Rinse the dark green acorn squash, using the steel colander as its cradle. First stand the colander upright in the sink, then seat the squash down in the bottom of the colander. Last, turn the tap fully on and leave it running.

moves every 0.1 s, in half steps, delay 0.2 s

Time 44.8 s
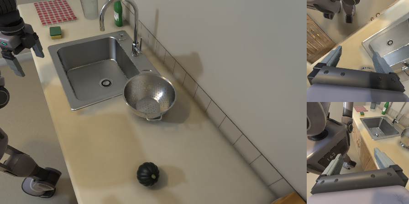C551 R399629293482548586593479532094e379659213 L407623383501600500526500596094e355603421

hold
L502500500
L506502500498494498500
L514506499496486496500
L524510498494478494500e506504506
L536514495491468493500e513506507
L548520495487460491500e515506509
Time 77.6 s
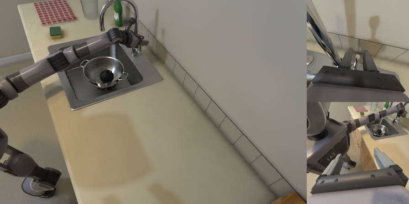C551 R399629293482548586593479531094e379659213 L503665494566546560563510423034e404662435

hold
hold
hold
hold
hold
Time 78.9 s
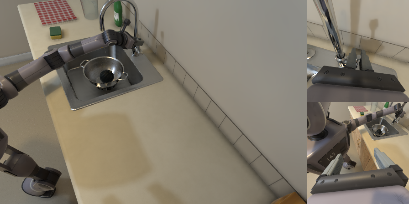C551 R399629293482548586593479532094e379659213 L496666491566545560565504424016e394665443

L472526478494500498500
L479524481494500498500
L485522485
L491518491496502500500
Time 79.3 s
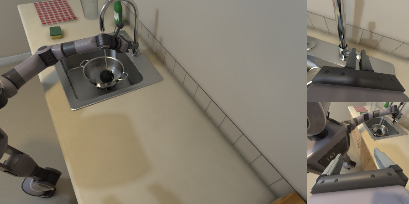C551 R399629293482548586593479532094e379659213 L490669486568546557565498424016e385665448

L493514492
hold
hold
L496512494
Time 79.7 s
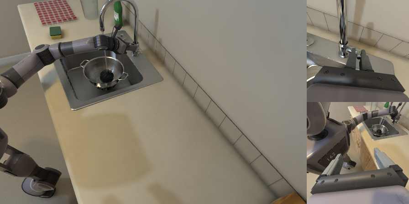C551 R399629293482548586593479532094e379659213 L489670486569546556565496424016e383665449

hold
hold
hold
hold
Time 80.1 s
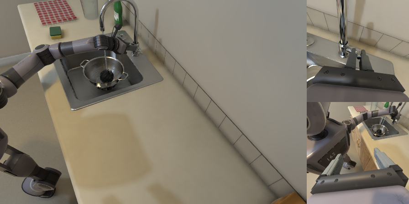C551 R399629293482548586593479532094e379659213 L489670486569546556565496424016e383665449

L500500500500500500500
hold
hold
hold
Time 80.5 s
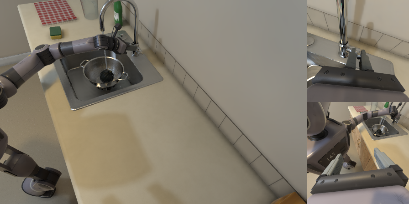C551 R399629293482548586593479531094e379659213 L489670486569546556565496424016e383665449

hold
L500500500500500500540
L500500500500500500540
L500500500500500500540
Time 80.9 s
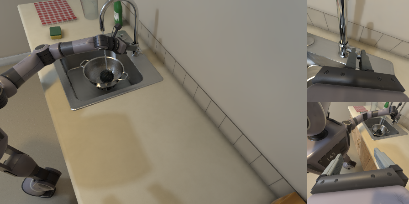C551 R399629293482548586593479531094e379659213 L489670486569546556565496424016e383665449

L500500500500500500540
L500500500500500500519
hold
hold
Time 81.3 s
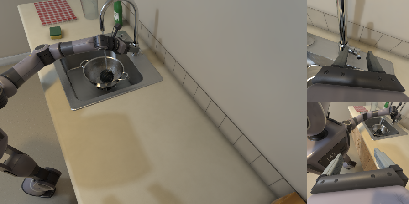C551 R399629293482548586593479532094e379659213 L490670486569546556565496424056e383665449

hold
hold
hold
L489496491
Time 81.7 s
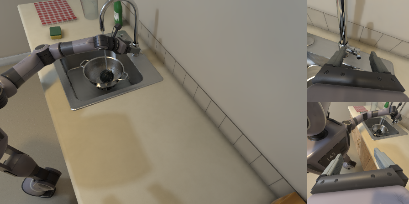C551 R399629293482548586593479532094e379659213 L490670486569546556565496424075e383665449

L468488472500498502500
L452476447500500504500
L451460425498502504500
L459452409498504504500
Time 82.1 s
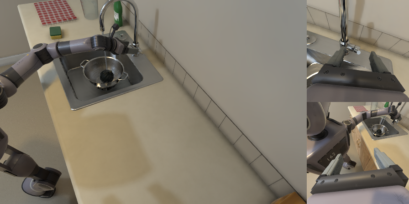C551 R399629293482548586593479532094e379659213 L484667480568547556565497424075e378664451

L477452399498504506500
L490454394497506508500
L497458398497506510500
L498462410497504508500
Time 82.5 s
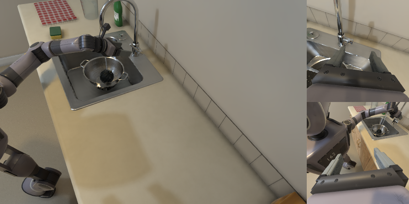C551 R399629293481548586593479532094e379659213 L479657457568551553562499422075e381664450

L499472430498504506500
L501482456
L501492480
hold
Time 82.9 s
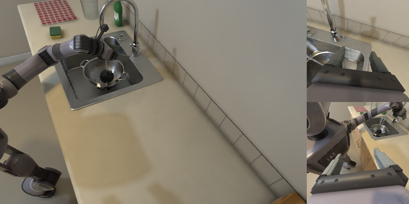C551 R399629293482548586593479532094e379659213 L479651445567554551560500420075e390664445

hold
hold
hold
hold
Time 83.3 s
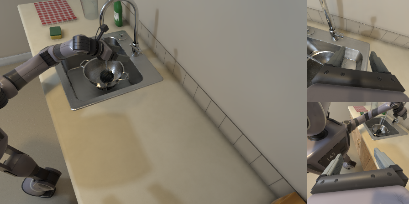C551 R399629293482548586593479531094e379659213 L479651444567554551560500420075e391664445

hold
L500502502
hold
hold
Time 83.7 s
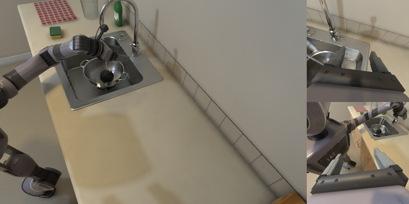C551 R399629293482548586593479531094e379659213 L479652445567554551560500420075e391664445

hold
hold
hold
hold
